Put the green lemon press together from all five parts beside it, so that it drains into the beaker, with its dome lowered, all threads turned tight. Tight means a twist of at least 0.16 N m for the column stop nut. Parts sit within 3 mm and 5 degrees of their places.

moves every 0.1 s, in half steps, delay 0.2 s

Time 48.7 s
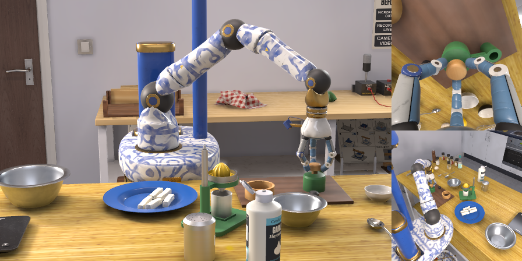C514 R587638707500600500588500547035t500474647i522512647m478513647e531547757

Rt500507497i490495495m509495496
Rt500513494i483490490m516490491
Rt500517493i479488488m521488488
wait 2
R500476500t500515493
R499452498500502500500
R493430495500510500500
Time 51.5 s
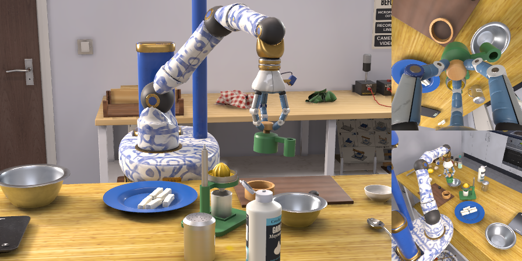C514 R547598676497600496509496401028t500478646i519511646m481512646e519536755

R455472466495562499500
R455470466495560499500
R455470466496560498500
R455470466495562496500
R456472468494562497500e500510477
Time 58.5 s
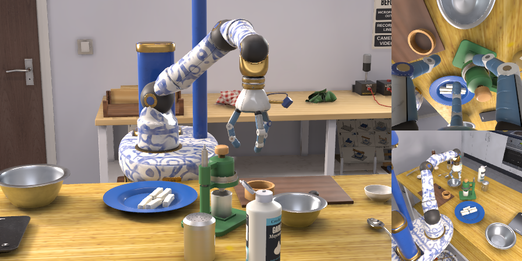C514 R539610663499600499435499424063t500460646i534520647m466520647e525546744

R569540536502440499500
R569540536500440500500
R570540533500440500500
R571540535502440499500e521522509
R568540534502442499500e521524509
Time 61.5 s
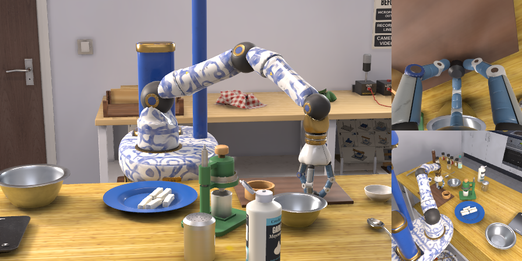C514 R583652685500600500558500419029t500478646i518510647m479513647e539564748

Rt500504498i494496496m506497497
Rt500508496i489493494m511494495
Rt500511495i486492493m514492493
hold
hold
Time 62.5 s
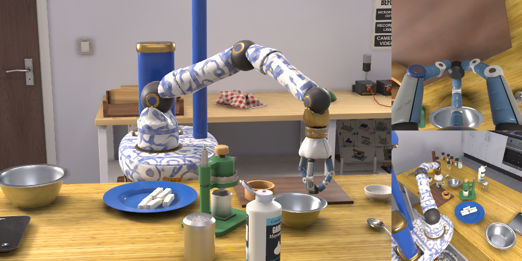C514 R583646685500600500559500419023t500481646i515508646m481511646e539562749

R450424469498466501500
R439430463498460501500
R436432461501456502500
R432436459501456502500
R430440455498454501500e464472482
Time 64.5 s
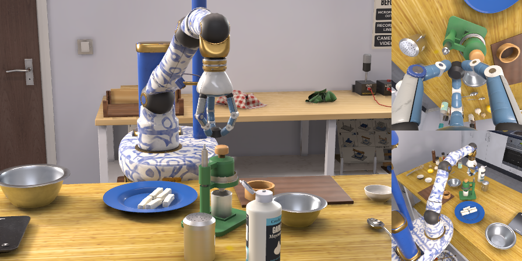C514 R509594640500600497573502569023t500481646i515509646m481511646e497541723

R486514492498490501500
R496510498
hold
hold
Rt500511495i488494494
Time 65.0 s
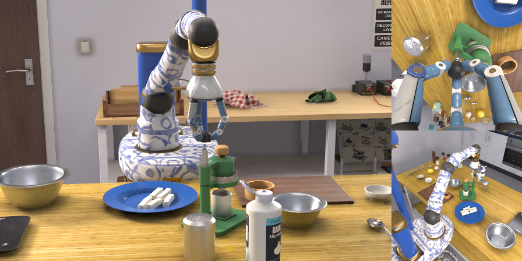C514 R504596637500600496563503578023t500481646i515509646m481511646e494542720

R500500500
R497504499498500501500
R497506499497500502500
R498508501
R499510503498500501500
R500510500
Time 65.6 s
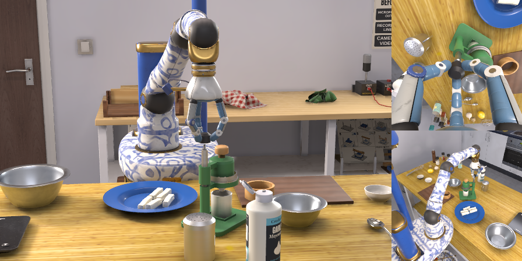C514 R504597637499600494563505577023t500481646i515509646m481511646e494542720

R500508500
R500508500
R500508500
hold
R500502500
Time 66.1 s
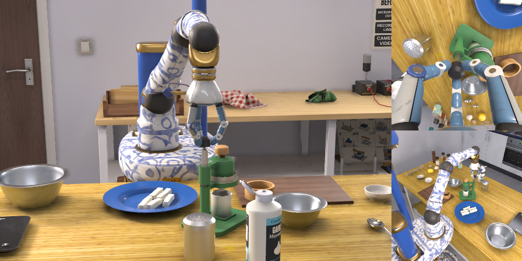C514 R504599637499600494563506577023t500481646i515509646m481511646e494541721

hold
hold
R500500500500498500500t500505498i494497498m506496498
Rt500501500i499500500m501500500
R500500500500498500500t500499500i501500500m499500500
R500502500500496500500t500498500i501501500m499501500
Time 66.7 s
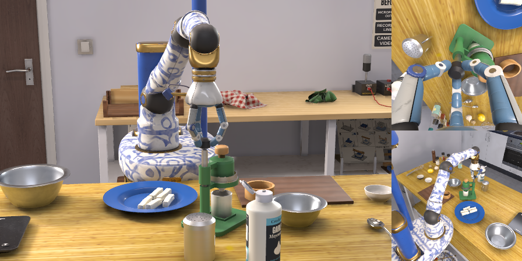C514 R504600637499600494562506578024t500480646i515509646m480511646e494541721

R500502500502490499500t500498499i502501499m499501499
R500500500503486501500t500498500i502501500m498501500
R501498497504480500500t500494500i507504500m495503500
R501498497506476499500
R502500499506478499500m498501500
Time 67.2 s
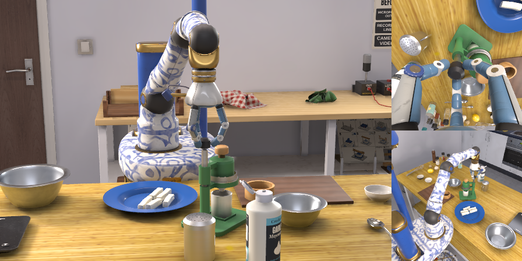C514 R504600637499600495556505583030t500477646i518510646m478513646e494542721

R500498500504480500500m501500500
R502498499503486501500
R500500500503488501500
R500500500502474499500e503504498
R500500500500462500500
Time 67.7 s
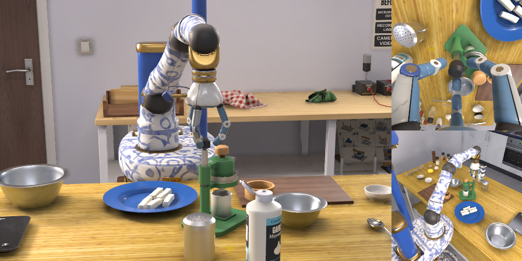C514 R504600637499600499540501592040t500472646i524514646m476514646e493544717

R500500500500474500500
hold
R500498500500498500500
R500498500
hold
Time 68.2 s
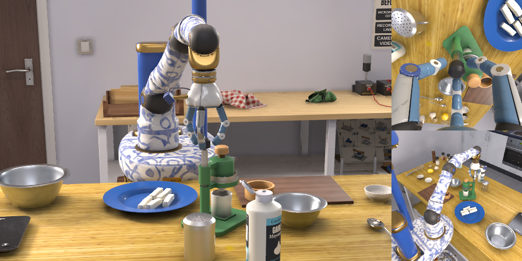C514 R504600637500600500521500598040t500472646i524514646m476514646e493545717

Rt500502500i498499500m501499500
Rt500504500i496498500m503498500
R498500501500502500500
Rt500504500i496498500m503498500
R500498500500504500500t500504500i496498500m503498500
Rt500504500i496498500m503498500
R500500500500510500500t500504500i496498500m503498500
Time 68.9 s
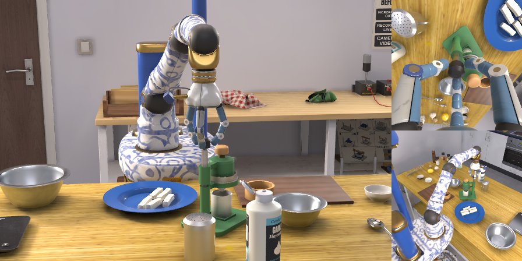C514 R504600637500600500522500598033t500476646i521512646m479513646e493545717

R500500500500546500500t500499500i501500500m504498500
R500500500500584500500t500502499i496498498m503498499
R500500500500602500500t500507497i491495496m508494496
R498500501500608500500t500511495i485492493m512491493
R498500501500608500500
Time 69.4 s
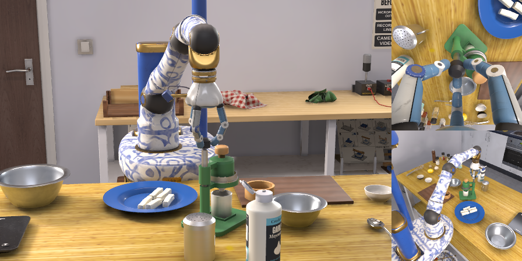C514 R504600637500600500545500589027t500478647i519511647m482512647e494545717

R500498500500606500500t500510496e517508502
R500498500500606500500
R500498500500606500500
R499498498500606500500
R499498498500606500500
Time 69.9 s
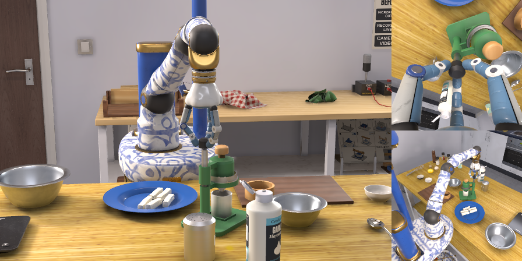C514 R504600637500600500600500501024t500480646i517509646m483511646e497547717

R499498498500608500500e513510502
R497498499498608501500
R497498499498606501500
R497498499499606498500
R497498499499608498500e513510499
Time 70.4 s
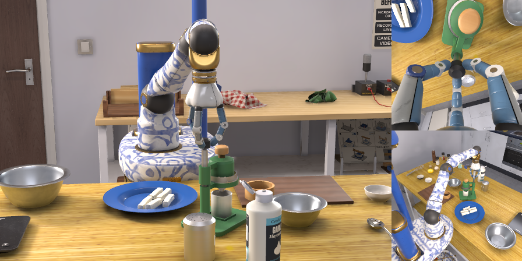C514 R504600637500600500562501422024t500480646i517509646m483511646e500549717

R497498499500608500500i486495493m510491494
R497498499498606501500
R497498499498608501500
R497496499500608500500
R497496499500606500500e512512497
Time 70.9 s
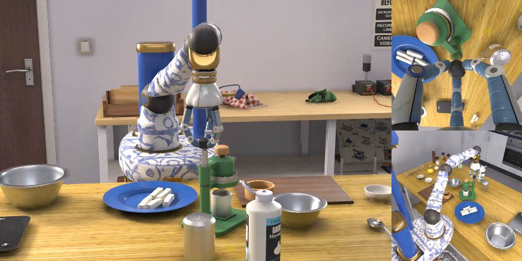C514 R505600637500600500459500409024t500480646i517509646m483510646e504551717

R496496500498606501500
R496498500498608501500
R496496500497608499500
R497496499500606500500
R497496499500606500500e509516495
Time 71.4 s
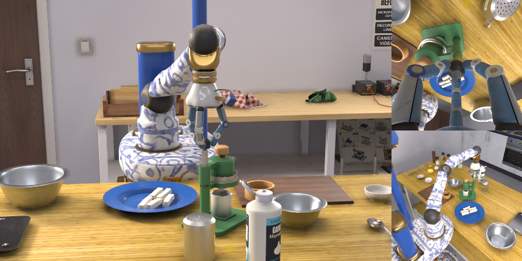C514 R505600637500600500401500486024t500480646i517509646m482509646e506553716

R497496499500608500500i488494494m512493494
R498496501498606501500
R497496502500600500500
R498496501500562500500
R498496501500522500500
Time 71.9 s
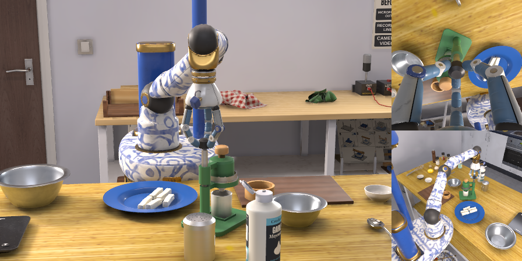C514 R504600637500600500434500576024t500480646i516510646m481510646e509556716

R498496501
Ri489493494m513492493
Rt500506497i493495497m508495496
Rt500502499i498498499m503498499
R498496501501498502500t500499500i500501500m499500500
R498496501501496502500t500499500i501501500m499501500
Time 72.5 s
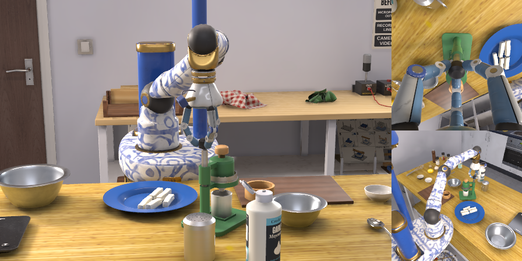C514 R504600637500600500458500591024t500480646i516510646m481510646e509556716

R498498501500490500500t500499500i501501500m499501500
R500500500500452500500t500498500i502501500m499501500
R500500500500412500500t500497499i503502499m498502499e496498500
R500500500500394500500m498502499
R498500501500390500500t500498500i503501500m499501500
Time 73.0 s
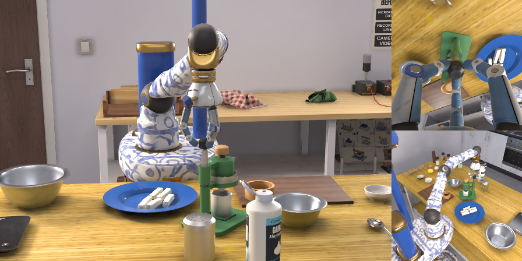C514 R504600637500600500436500577030t500477646i518512647m478511647e508556716

R498498501500390500500i503501501
R500498500500390500500t500499501
R502500499501390502500e494494501
R500500500501390502500i501500500m500501500
R500500500500390500500
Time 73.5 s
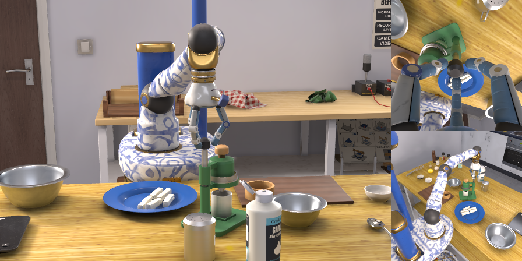C514 R504600637500600500401500485036t500474646i522513647m477513647e506553717

R498500501500390500500e492492502
R499498503500390500500
R503500501500390500500
R500500500500390500500
R500498500501390502500
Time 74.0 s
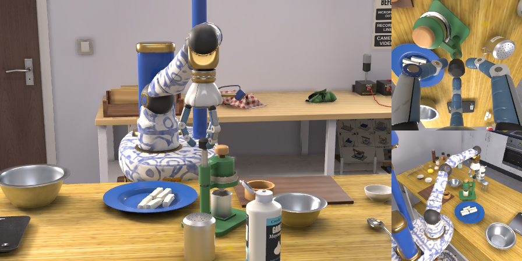C514 R504600637500600500453499412037t500474647i523513647m477514647e504551717

R500498500501390502500e492496498
R500500500500390500500
R500500500502390499500
R500498500502392499500
R500500500500392500500
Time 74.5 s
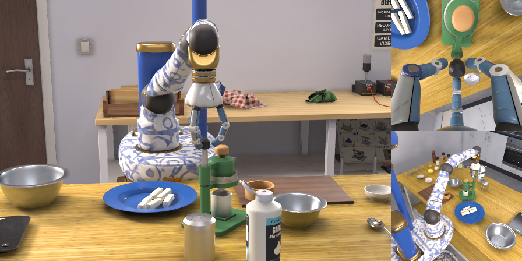C514 R504600637500600499552500414037t500474647i523513647m477514647e501549717

R501500502500390500500e495494503
R501500502500390500500
R500500500500390500500
R497500499498390501500
R500500500498390501500
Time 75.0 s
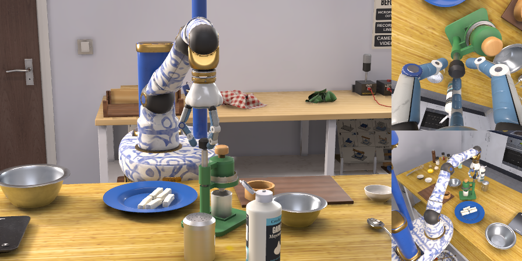C514 R504600637500600500600500510037t500474647i523513647m477514647e497547717

R501498502500390500500
R500498500500396500500e492498498
R500500500500436500500
hold
R500500500500498500500
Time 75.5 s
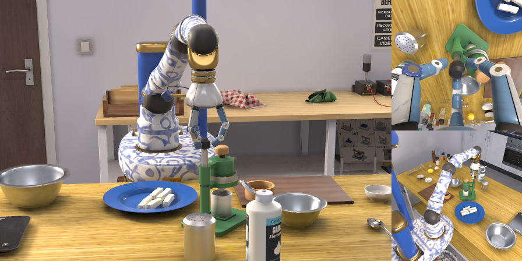C514 R504600637500600500548500588037t500474647i523513647m477514647e493545717

R498498501500500500500
hold
Rt500503500i498499500m502498500
Rt500505500i496498500m504497500
R500500500500502500500t500505500
Rt500505500i496497500m504498500
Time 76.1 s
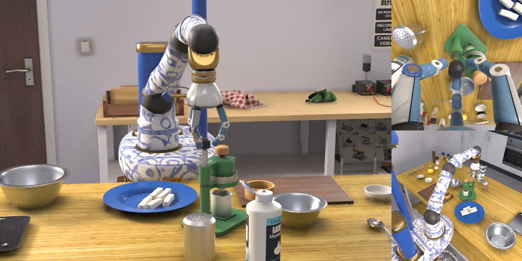C514 R504600637500600500544500590036t500474647i522513647m477513647e494545717

R500498500500502500500t500503500i496497500m504498500
R500498500500502500500t500500499i496497500m501500500
R500500500500510500500t500503499i497499499m503498499
R500500500500548500500t500508497i492496496m508495496
R500500500500588500500t500510497i490495495m511493495
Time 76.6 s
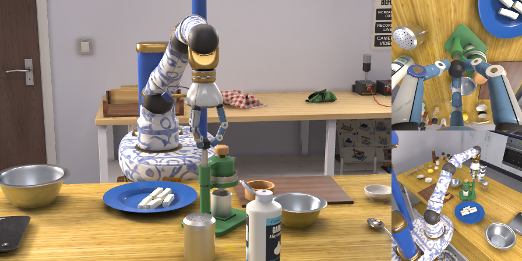C514 R504600637500600500546500589027t500479647i518510647m481511647e494545717

R500500500500608500500t500509496i489495494m511493494
R500498500500610500500t500509496i488495494m511492494
R500498500500610500500t500510495i486494493m512491493
R500498500500610500500m512490493e517508502
R500498500500610500500i485494493
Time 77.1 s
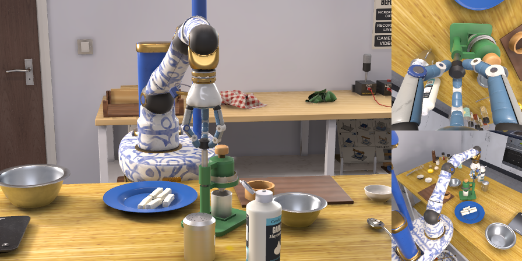C514 R504600637500600500594500533024t500481646i518509646m483511646e496546717

R500498500500612500500
R499496498500612500500
R499496498500610500500
R497496499498610501500e517510502
R497496499498610501500
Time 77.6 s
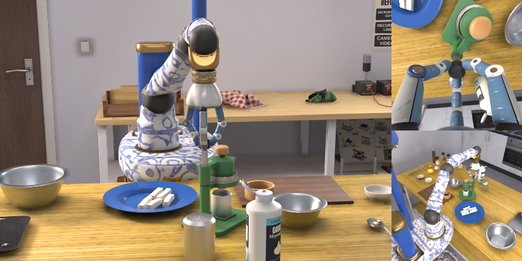C514 R504600637500600500577500436023t500481646i517509646m483510646e499548717

R497496499500612500500
R497496499499610498500i485496493
R497496499498610501500
R496496500498612501500e515510498
R496496500500612500500
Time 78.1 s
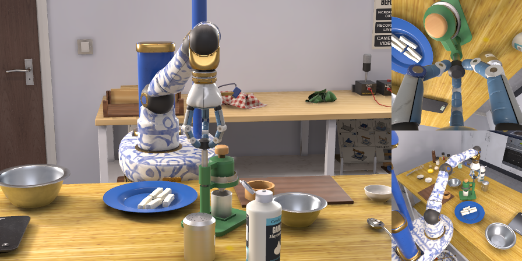C514 R505600637500600500485500401023t500480646i517509646m482510646e503550717

R496496500500610500500
R496496500500610500500
R496496500498610501500
R496496500498610501500e513512499
R497496502500612500500
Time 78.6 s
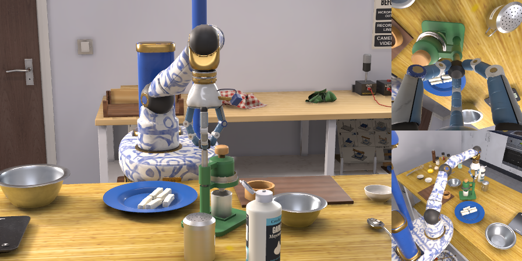C514 R505600637500600500411500454023t500480646i517509646m482510646e505553716

R497496502500610500500
R497496502500610500500
R498496501500610500500e508514498
R498496501500604500500
R498496501500566500500
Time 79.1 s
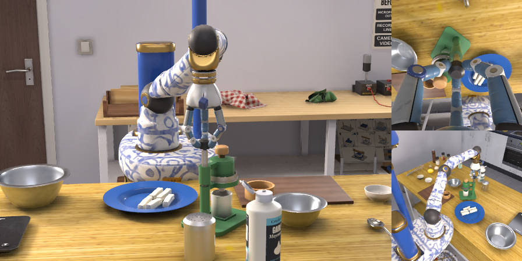C514 R504600637500600500415500552023t500480646i516509646m482509646e508556716

hold
hold
hold
hold
hold
R498492501
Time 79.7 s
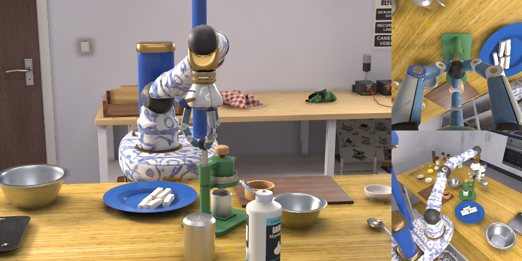C514 R504601637500600500459500591023t500481646i516510646m482510646e509557716

hold
hold
R498498501t500510496i488494494m514492493
hold
hold
hold
R498500501
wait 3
R498498501t500509496
R498496501t500504498i494497497m507496497
R497492502500498500500t500499500i500500501m500500501
Ri501501500m499501500
R498494501498490501500t500499500i501501500m499501500
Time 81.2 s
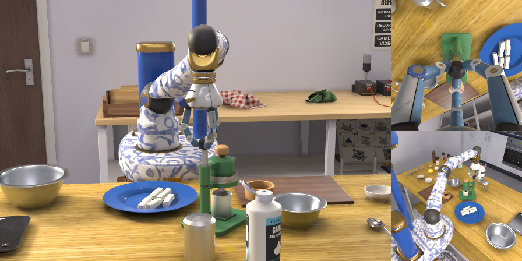C514 R504600637500600500459500591024t500480646i516510646m481510647e509557716

R498496501500452500500t500499499i502501499m499501499
R501498502500412500500t500498500i503502500m499501499
R500500500500394500500t500496499i505502500m498502499
R501500502500390500500t500496500e495492503
R498498501500390500500i503501500
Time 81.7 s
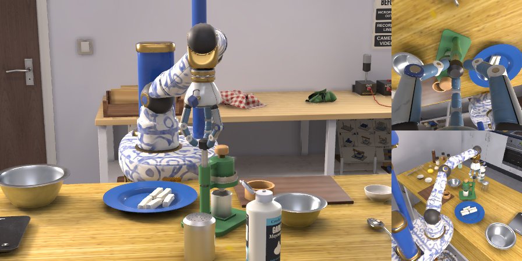C514 R504600637500600500423500564031t500476647i519512646m478511647e508555716

R500500500501390502500t500499500m500501500
R500500500501390502500
R500500500500390500500
R498500501500390500500e495492503
R498498501500390500500
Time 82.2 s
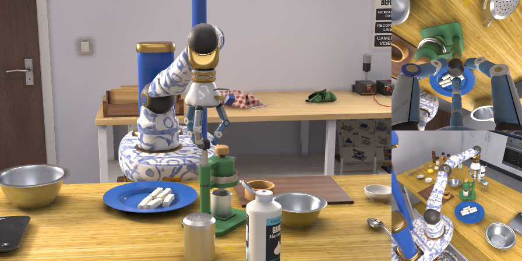C514 R504600637499600500403500477037t500473646i522513646m477513646e505553717

R503500501500390500500
R500500500500390500500
R500498500500390500500
R500498500500390500500e490494499
R500500500501390502500
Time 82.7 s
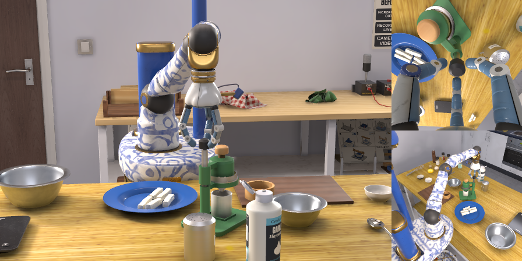C514 R504600637500600500481500402037t500473646i523513646m477513646e503550717

R501500502501390502500
R498498501500390500500
R498500501500390500500
R500500500500390500500e492496498
R500500500500390500500
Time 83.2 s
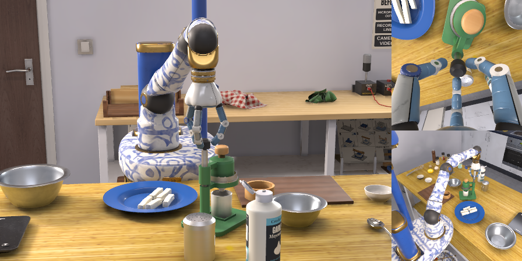C514 R504600637500600500574500433037t500473646i523513646m477513646e499548718

R500500500500390500500
R500498500500390500500
R500498500501390502500
R501500502500390500500
R501500502500390500500e494494501
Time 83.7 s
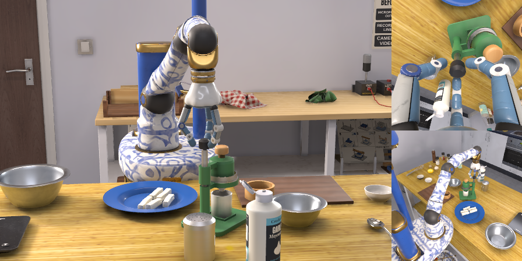C514 R504600637500600500595500530037t500473646i523513646m477513646e496546717

R498500501500398500500
R500500500500436500500
R499500498500476500500
R500498500
hold
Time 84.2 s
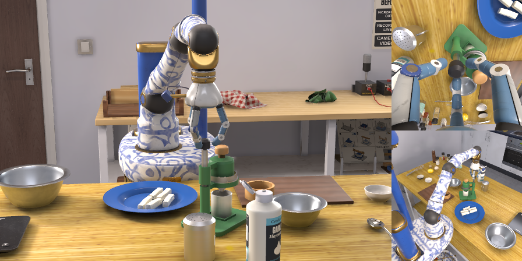C514 R504600637500600500545500589037t500473646i523513646m477513646e493545717

hold
hold
R500502500
R502504499
hold
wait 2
